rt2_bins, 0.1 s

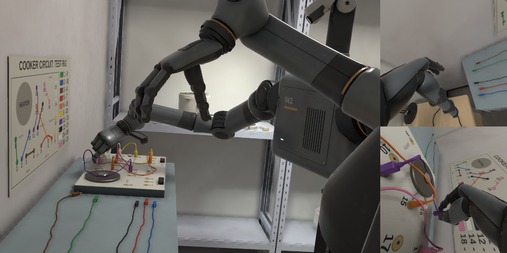R 562 -629 81, 59 -20 -78, 57 79 23, 0, tips 14 36 124, 24 56 126, 6 45 63, -14 43 56. L 547 184 372, 0 0 -100, -100 0 0, 96, tips 17 13 122, 29 -106 123, 6 -107 125, -18 -107 121. Base. Camera 769 811 468, -37 -91 -17, -93 36 8

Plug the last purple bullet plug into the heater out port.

0 128 127 127 134 126 128 255 128 128 128 128 128 128 128 128 128 128 128 128 128 128 128 128 128 128 0 128 128 128 128 128 128 128 128 128 128 128 128 128 128 128
